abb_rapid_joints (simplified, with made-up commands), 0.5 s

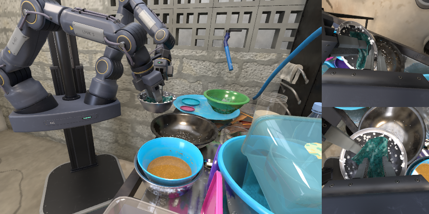R joints -51 68 -13 49 20 66 118, 460 288 912, -7 40 -91, 99 17 0, 34. L joints 41 2 17 115 9 41 22, 410 321 922, 38 -27 -88, -73 50 -47, 6. Torso joints 425. Camera 946 57 1108, -83 42 -37, 44 90 3
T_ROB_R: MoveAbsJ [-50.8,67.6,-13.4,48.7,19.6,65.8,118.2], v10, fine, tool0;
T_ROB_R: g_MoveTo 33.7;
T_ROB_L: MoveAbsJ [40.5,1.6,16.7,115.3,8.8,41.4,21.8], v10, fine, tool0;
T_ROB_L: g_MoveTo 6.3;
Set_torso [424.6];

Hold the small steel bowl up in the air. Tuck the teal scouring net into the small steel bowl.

T_ROB_R: MoveAbsJ [-50.1,61.3,-14.1,48.3,18.7,72.5,118.3], v150, fine, tool0;
T_ROB_L: MoveAbsJ [41.3,3.5,15.7,112.9,8.5,41.5,22.0], v40, fine, tool0;
T_ROB_L: g_MoveTo 0.0;
